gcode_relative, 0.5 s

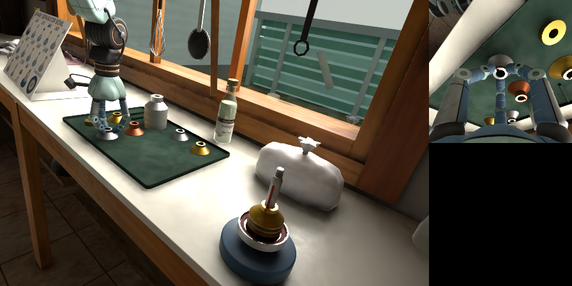R 299 298 32, 0 0 -100, 64 77 0, 23, tips 0 -19 147, 17 10 146, -17 10 146. Base. Camera 326 -442 351, 34 84 -41, 94 -30 16

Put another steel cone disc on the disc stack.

G91 G1 X0.6 Y-0.2 Z22.6 A0.0 B0.0 C0.0 S7.6
